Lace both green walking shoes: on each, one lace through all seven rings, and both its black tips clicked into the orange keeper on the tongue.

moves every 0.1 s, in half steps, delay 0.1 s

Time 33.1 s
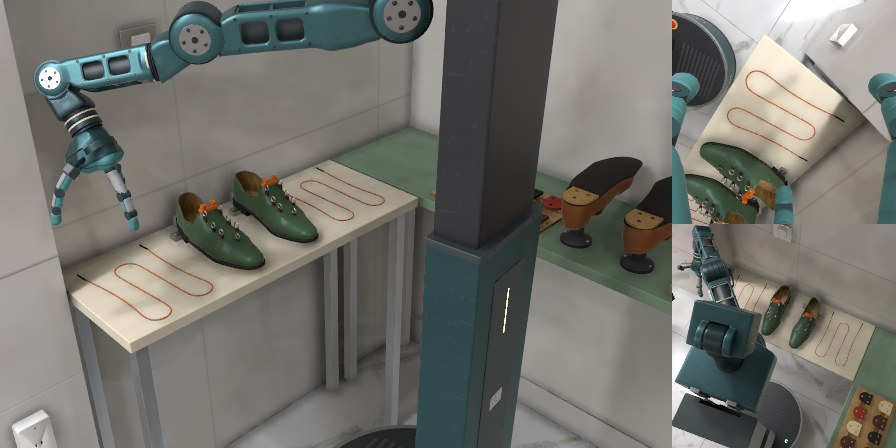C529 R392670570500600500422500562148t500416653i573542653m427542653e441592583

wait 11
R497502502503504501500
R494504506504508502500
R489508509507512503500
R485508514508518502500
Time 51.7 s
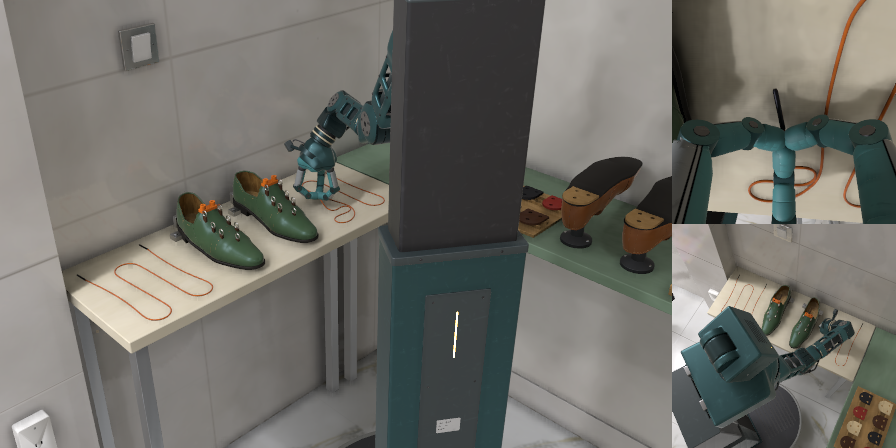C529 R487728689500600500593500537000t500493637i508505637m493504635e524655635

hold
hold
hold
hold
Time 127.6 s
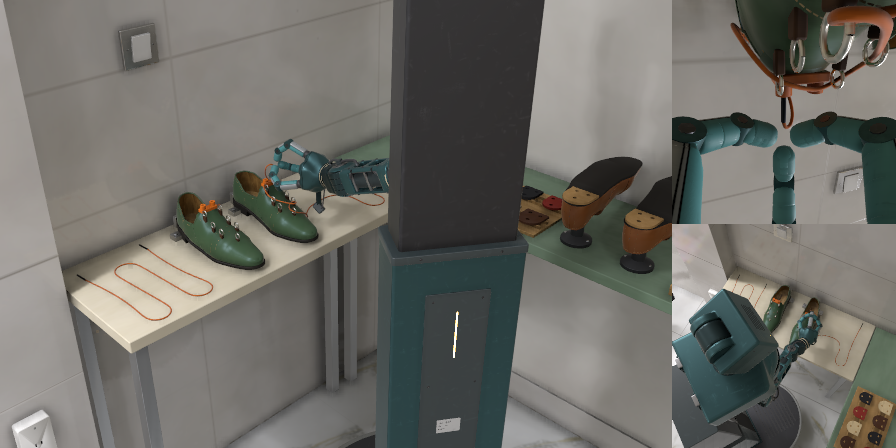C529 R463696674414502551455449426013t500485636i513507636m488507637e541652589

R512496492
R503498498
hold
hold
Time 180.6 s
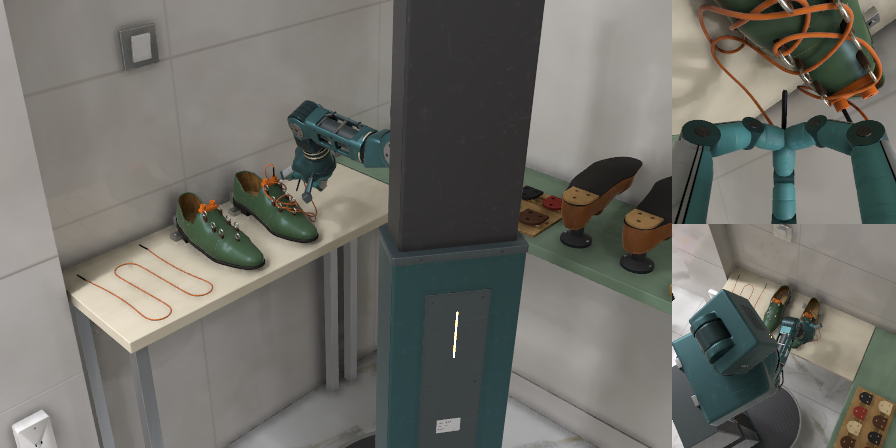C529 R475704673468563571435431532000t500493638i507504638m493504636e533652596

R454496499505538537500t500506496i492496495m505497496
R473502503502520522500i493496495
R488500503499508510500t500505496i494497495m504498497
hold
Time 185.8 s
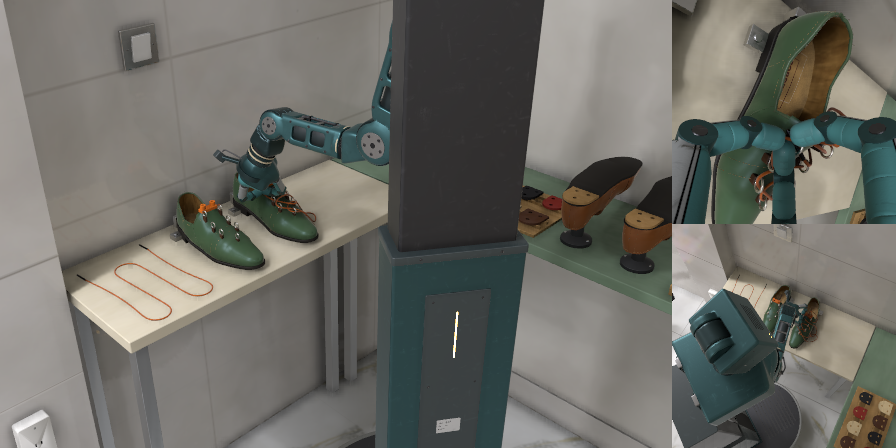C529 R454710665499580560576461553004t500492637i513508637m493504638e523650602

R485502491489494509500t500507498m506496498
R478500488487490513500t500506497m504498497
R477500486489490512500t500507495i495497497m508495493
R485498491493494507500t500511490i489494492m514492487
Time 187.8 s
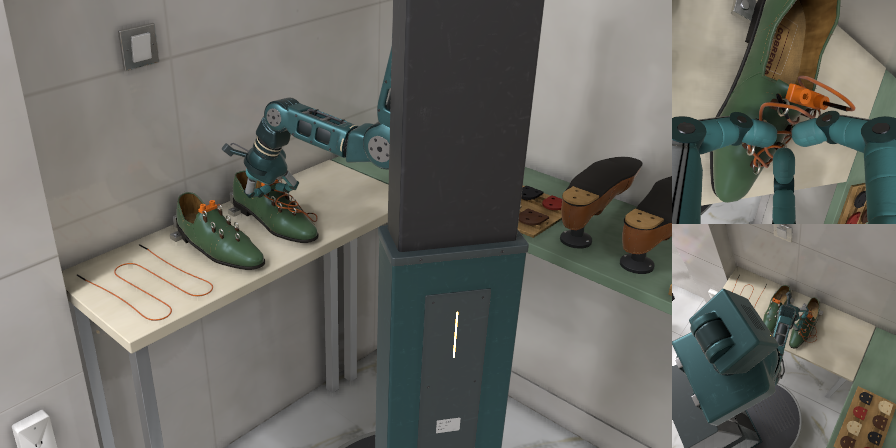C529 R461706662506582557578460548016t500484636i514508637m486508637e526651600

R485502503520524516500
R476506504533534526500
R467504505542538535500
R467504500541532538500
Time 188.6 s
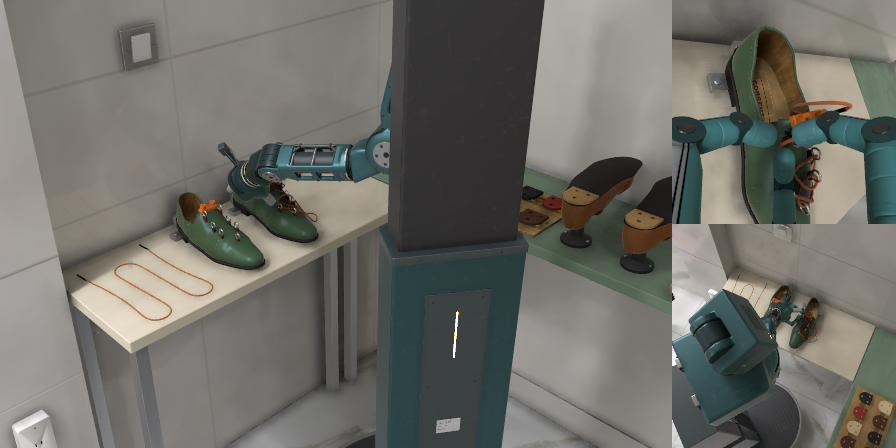C529 R453707665505557582598482506016t500484636i514508637m486508637e526651596

R508512516
R509508511
Rt500503500i497499500m502499500
Rt500505500i496498500m504498500
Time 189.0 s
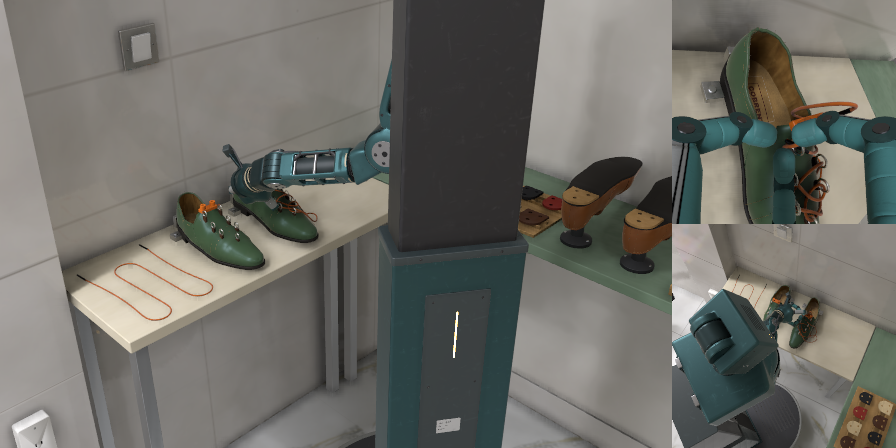C529 R454709667504555583599486504015t500484636i514508637m486508636e526651596

R502502503t500505500i495497500m504498500
Rt500505500i495497500m504497500
Rt500504500i495497499m505497500
Rt500504500i497498499
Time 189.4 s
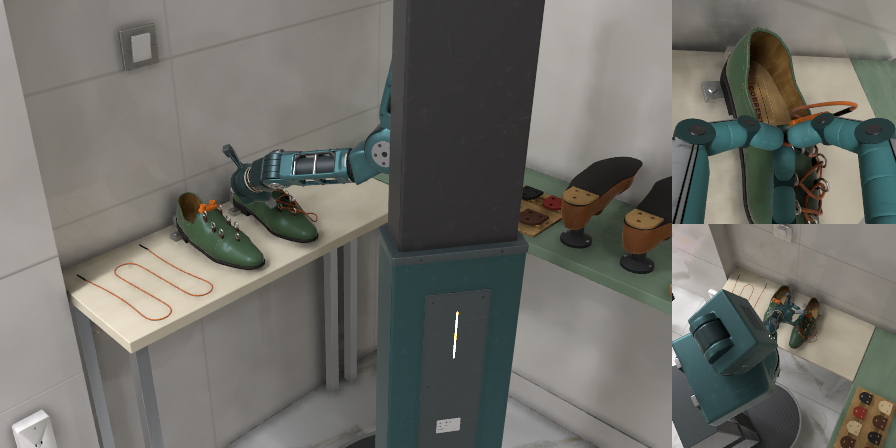C529 R454709667504555583599486504006t500491636i511506637m489506637e526651596

R501502502500498500500t500505500i500500499m505497499
R492500503501496502500t500505500m505497499
R482496502500492504500t500505500m506497499
R474492500499490506500t500503497i497498498m504498496
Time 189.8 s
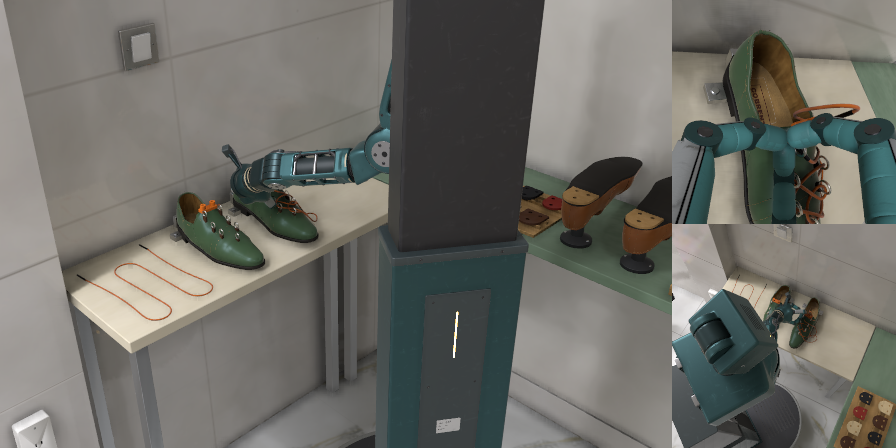C529 R452709667502555584599487506002t500494638i510506637m492505639e526651596

R473490499497490507500t500507494i492495495m509495492
R483494499t500508493i490494493m511494490
Ri492495494
Rt500506496i495497497m508495494
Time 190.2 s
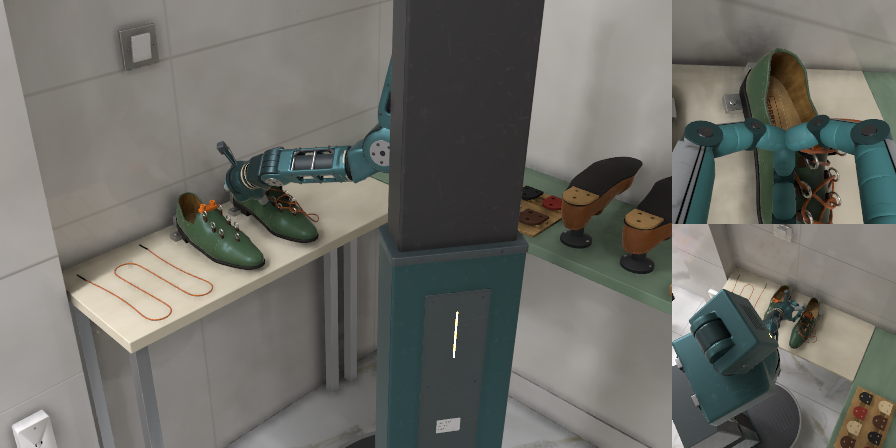C529 R448708667496556583599491511000t500494638i508505636m492505638e525651597

Ri496498497m507496494
R500500500499498498500
R498500497496494493500
R494500494492490488500
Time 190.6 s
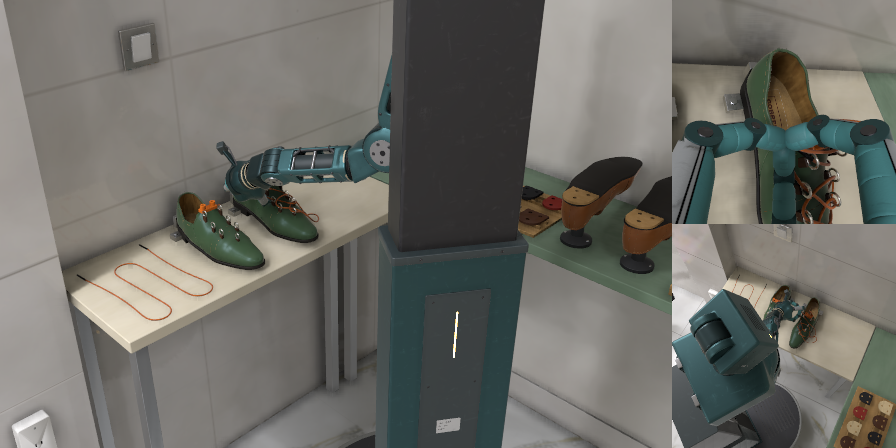C529 R448708667496556583599490512000t500494638i508505636m492505638e525651597

R493502490486484483500
R497504485482476476500
R502508477478466469500
R507514470474458467500
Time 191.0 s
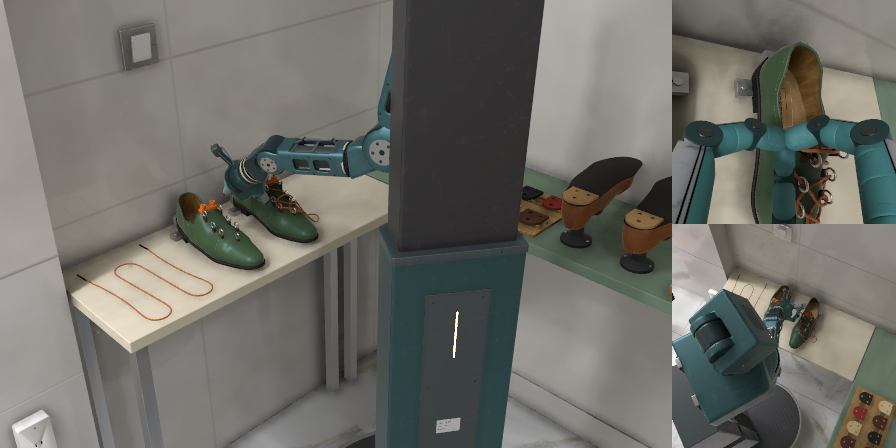C529 R447709664494565576594478526000t500495638i508505636m492505638e525651597

R513518461468448466500
R517520453467440467500
R521522448469436470500
R524524449473436477500
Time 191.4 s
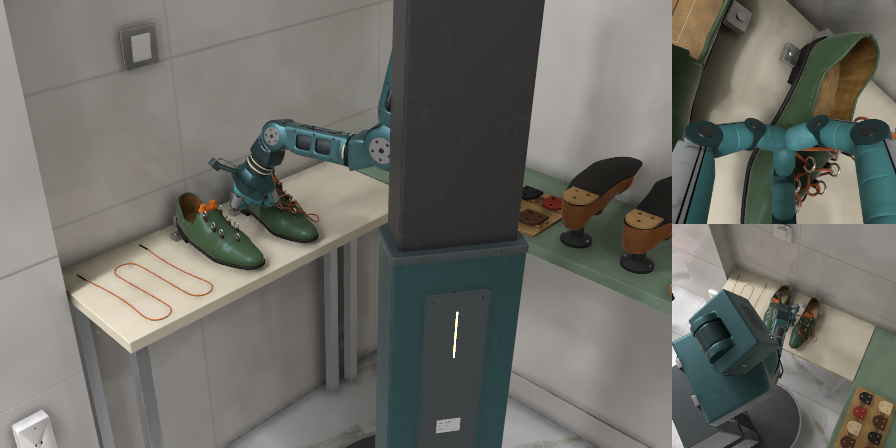C529 R450713655486581557570468564000t500495638i508505636m492505638e526651599

R528524448476438482500
R531524449479442485500
R531526449481444489500m508495494
R531524449483446492500i495497497
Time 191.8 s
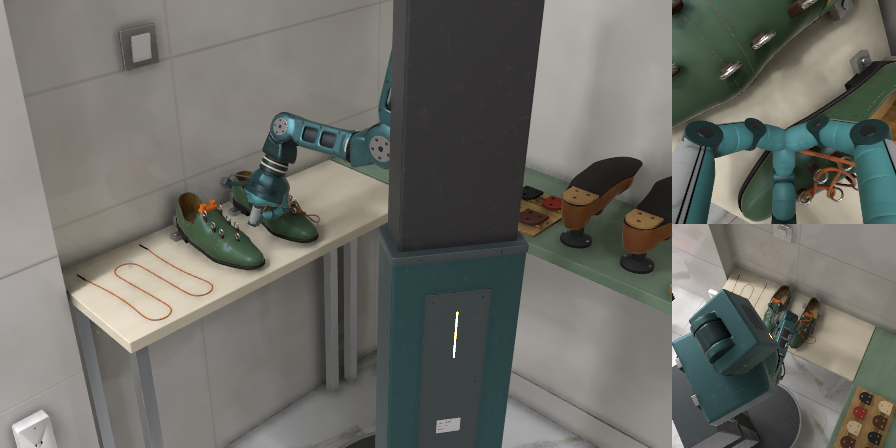C529 R455718644477591535532474591000t500495638i508504636m492505638e526651600

R534524449488448496500t500507495i495497496m509495493
R534522449489450498500i494497496m510494493
R534522449492452498500t500508494i493496495m511494492
R535522451493452500500i493496494m511494491
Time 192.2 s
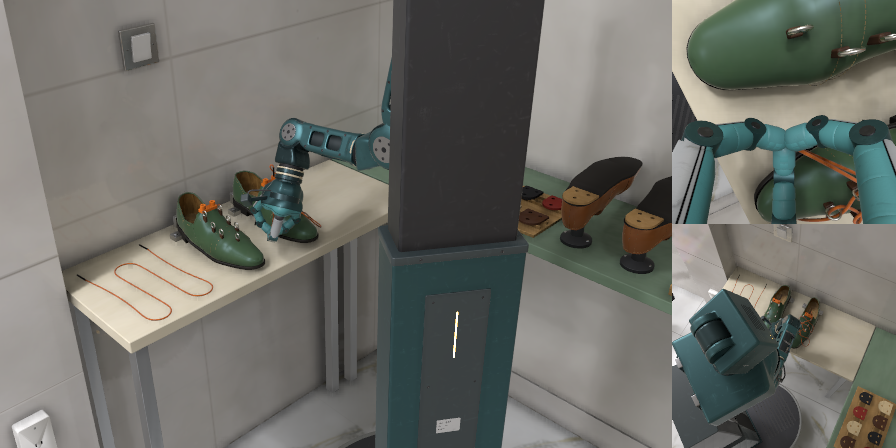C529 R462723633469594516496482598000t500494638i507504636m492505638e528651600

R537522450497454502500t500509493i492495493m512493490
R539520446498454501500
R544522438502454499500t500509493i491495492m513492489
R542518447508456495500i490494491m513493489
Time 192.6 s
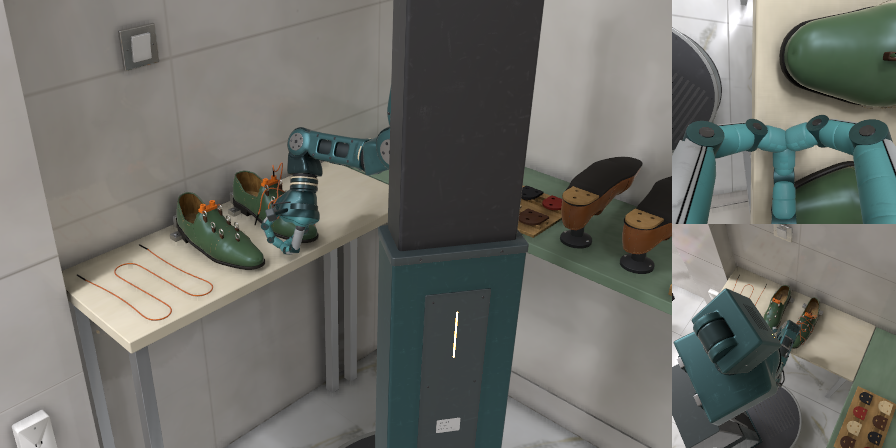C529 R470727623465594503465484592000t500496637i508504636m493504637e532652597

R530504476521462484500t500510493m513492489
R514496507530472473500t500510492i489494490m514492488
R495498537530486473500i488493490m515492487
R480506551524498478500m515491487
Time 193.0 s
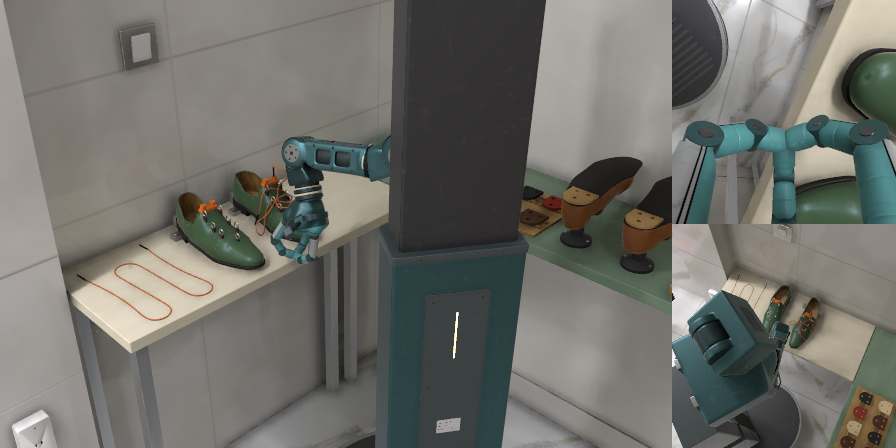C529 R475728620476596511441476577000t500496637i507504636m493504637e534652594

R479516545513502487500t500511491i487493489m516491486
R484520527506502494500t500509493i489494491m514492489
R494514513t500504495i493496494m509495492
Rt500495498i501500498m500500496
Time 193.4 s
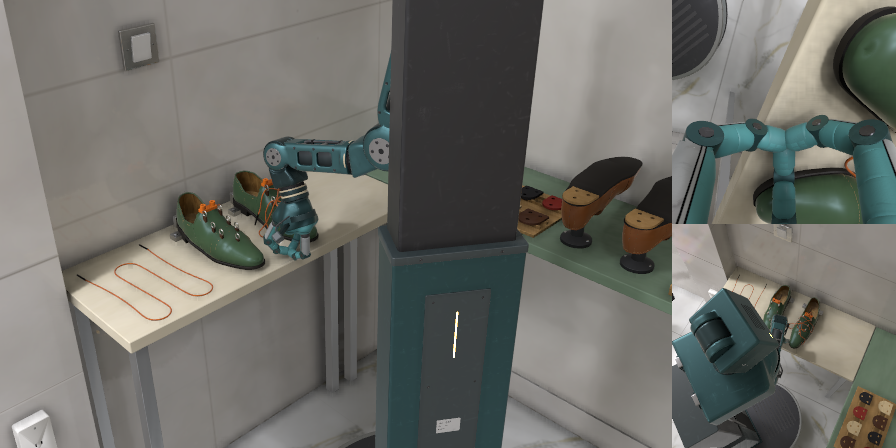C529 R471731628484597519440475576000t500496637i507504636m493504637e526651599

Rt500489500i506504500m493504499
Rt500490501i507504502m493504500
Ri505503502
R499500498t500498500
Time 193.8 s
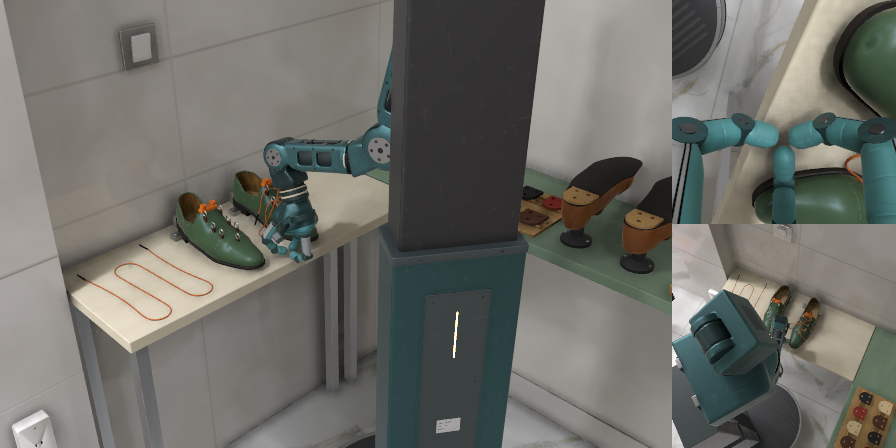C529 R472731628484597519440475576013t500485637i513507636m487507636e525651599

hold
Rt500501500
Rm501500500
Rt500501500i499500500
R500498500
R499486503502492499500
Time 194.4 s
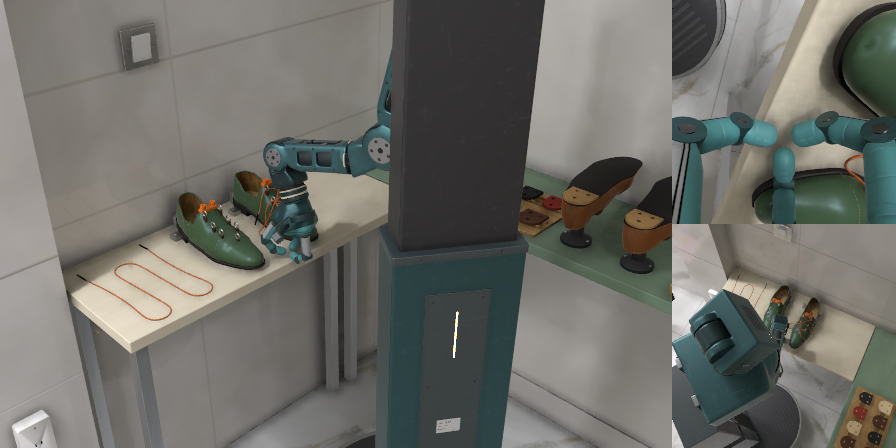C529 R472731628484597519440475576015t500485637i514508636m486508637e525651599

R496476505502478496500
R489484512502442492500
R481496522499408484500
R479500526494392476500
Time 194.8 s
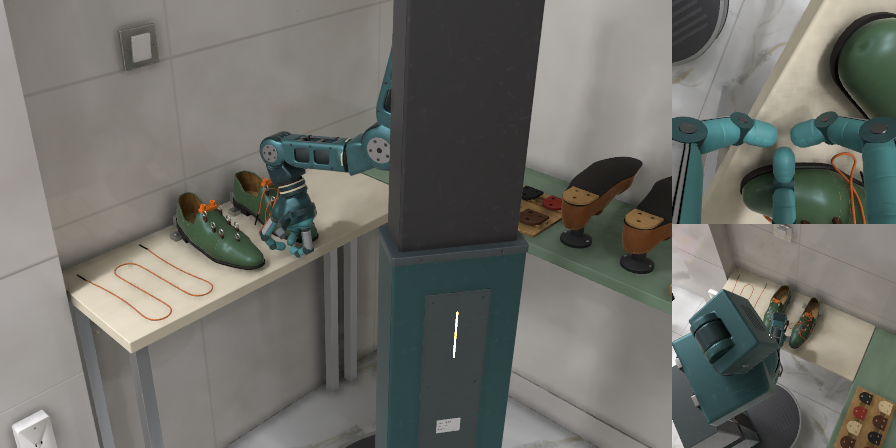C529 R471728629483597517426475563014t500485636i513508636m487508637e523651600

R477496524489394469500
R481494519489414469500
R487494513492440477500
R496496505497468488500
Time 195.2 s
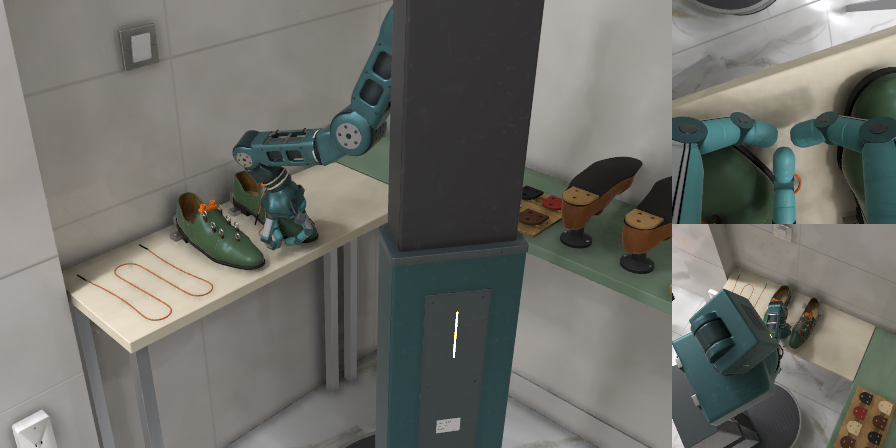C529 R467728634495600502400495500014t500485636i513508636m487508637e508645606

R501498502500488496500
hold
hold
R496494505508514509500t500499500i501500500
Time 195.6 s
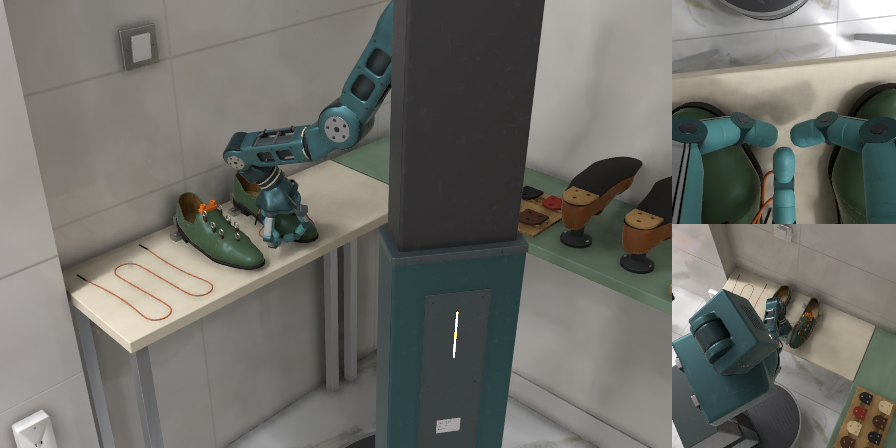C529 R466727634500600500401500485014t500485636i513508636m487508637e504643607

R494488509519530519500
R494488516530558528500
R494490520536580534500m499500500
R495490522536594537500
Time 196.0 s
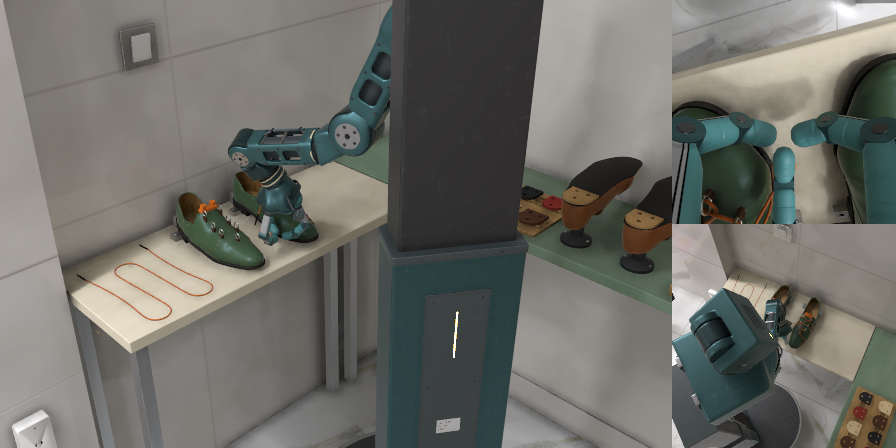C529 R465726636490599513401490505015t500484637i514508636m487508636e510646604

R495488522533600536500
R495484522528602536500
R495480522527602538500
R498478523527602538500
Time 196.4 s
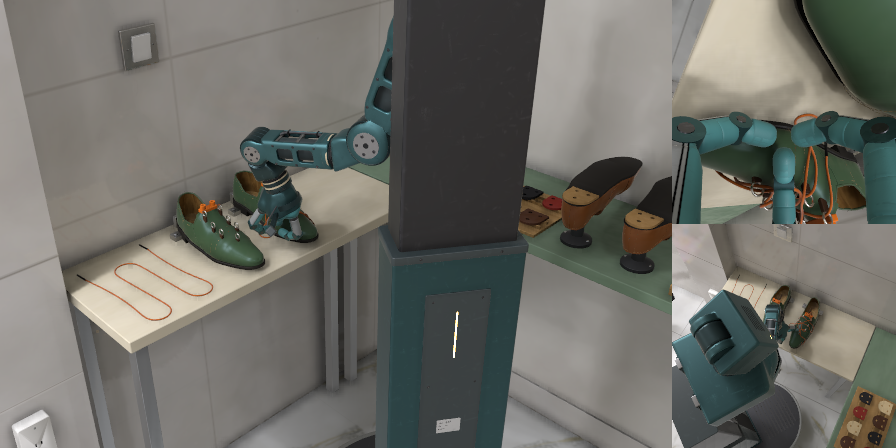C529 R464723642486588545431459560016t500484636i514508636m486508637e518649600

R496478524528602539500
R496482527530600543500
R491488527532594541500
R492500524524574534500
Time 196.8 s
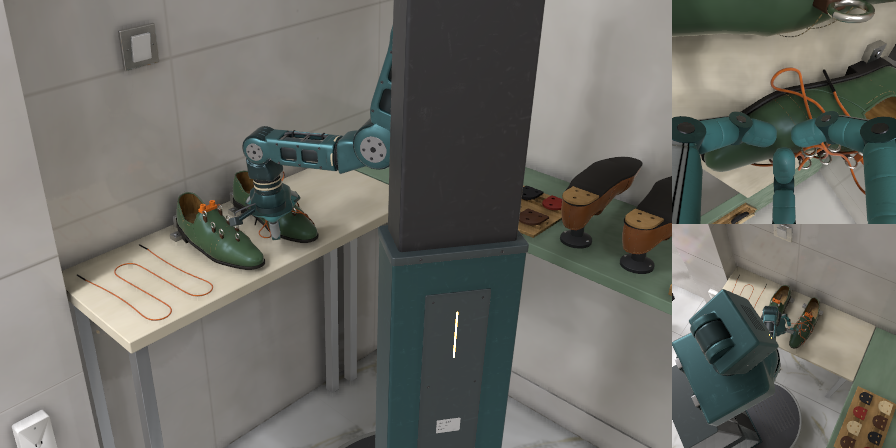C529 R463718647504576565498435576016t500484636i514508636m486508637e520650599

R491508520519550526500
R498508511510526515500
R499502503503508505500
hold
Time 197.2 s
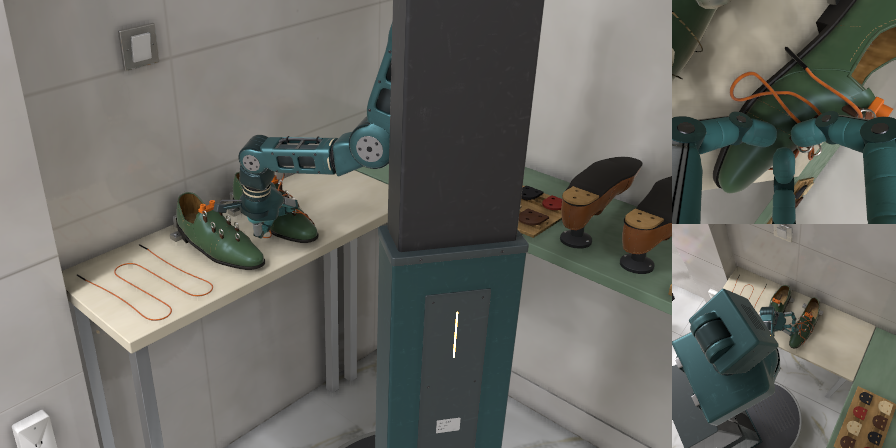C529 R462719652517568571539429559016t500484636i514508636m486508637e518650599

hold
R496484498503508505500t500499500i501501500m499500500
R488470500509520511500
R476470522522544519500
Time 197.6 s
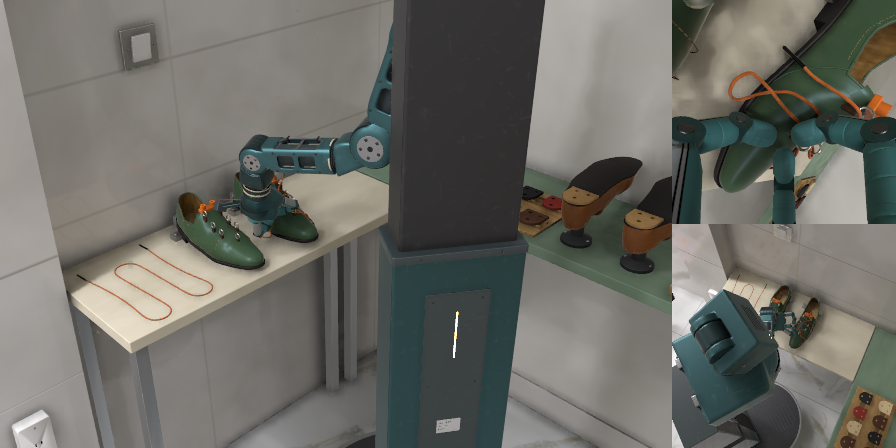C529 R462718651518568571541429557016t500484636i514508636m486508637e519650598

R466480546532564527500
R456488557531566530500
R459494555526552526500
R478504543515530516500
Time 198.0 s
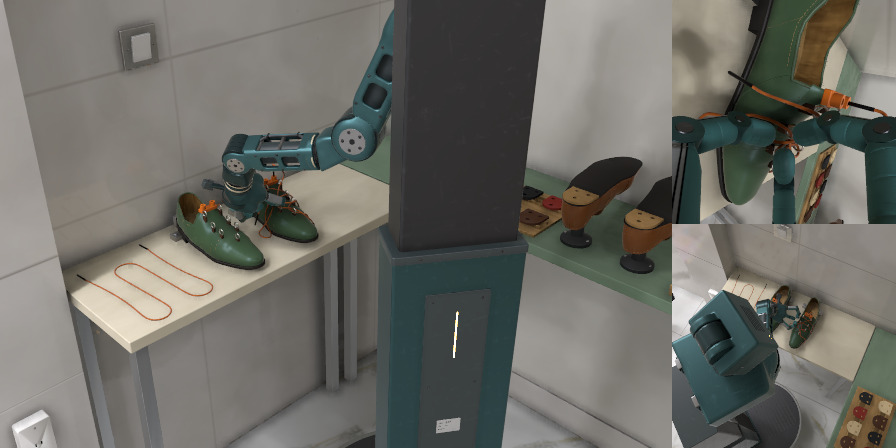C529 R456713659535559573568430523018t500483637i515508637m485508637e507645601

R501512528
R510510512
Rt500503500i498499500m503499500
Rt500505500i496497500m504497500
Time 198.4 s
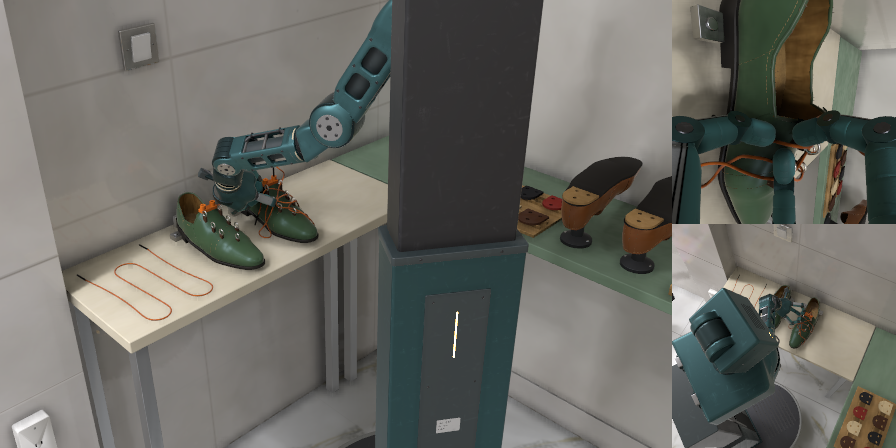C529 R454714665541557572575434509018t500483637i515509637m485508637e500642605

Rt500505500m505497500
Rt500505500i496497500m505497500
Rt500504500i495497500m505497500
Rt500505500m505497500
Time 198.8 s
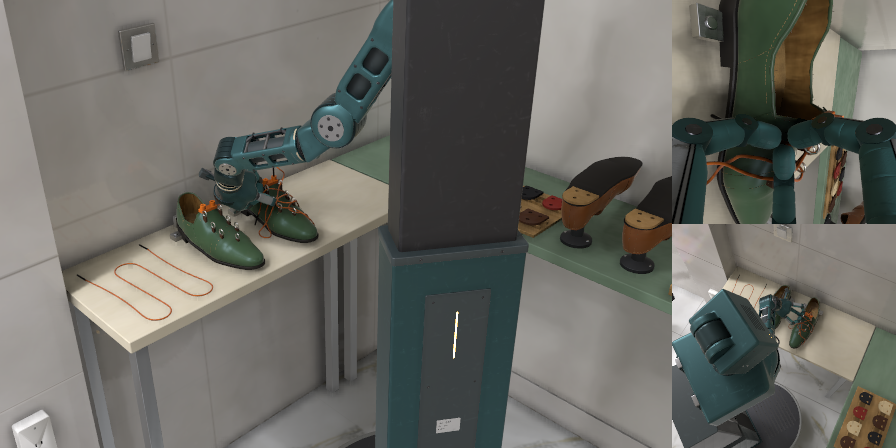C529 R454714665541557572575434509007t500489637i511506637m490506637e500642605

Rt500505500i495497500m505497500
Rt500505500i495497499m506497499
Rt500506499i494496498m502499498
Rt500504496i494497495m506497495
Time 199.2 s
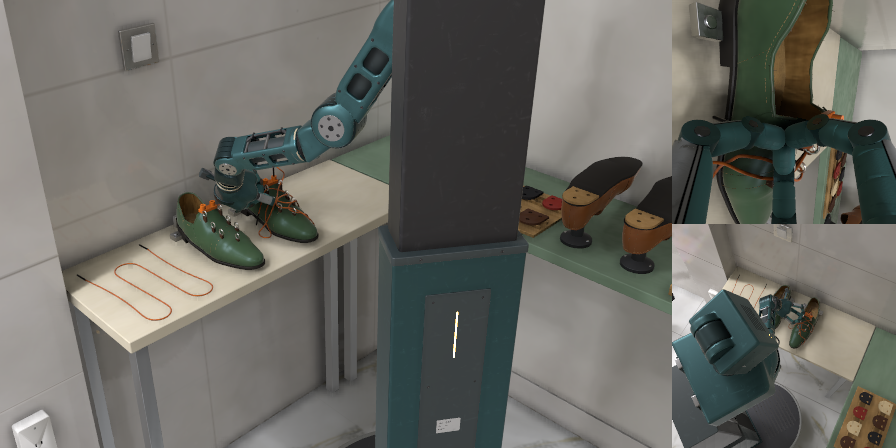C529 R454714665540557572575435509000t500493638i508505639m493504639e500642605

Rt500508494i490494492m511494492
Rt500510492i487492488m515491488
R500498500i486492488
R498490497
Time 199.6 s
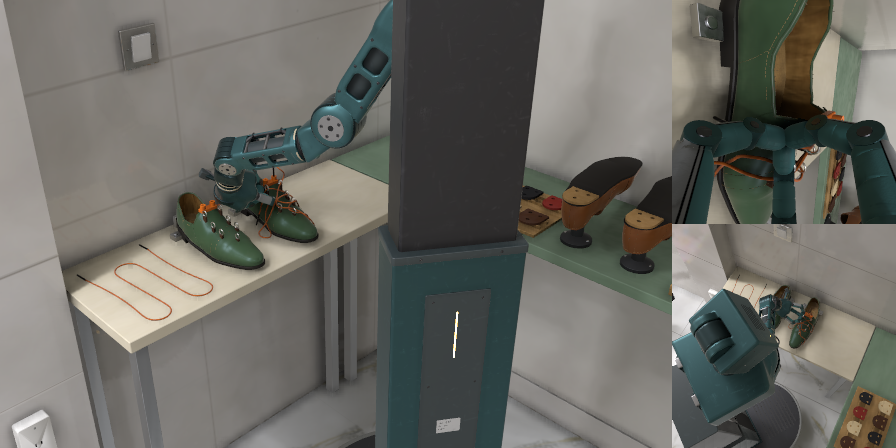C529 R454714665541557572575434509000t500494638i507504639m493504639e500642605

R495482492t500510492
R492478488
R493478490
R496484493
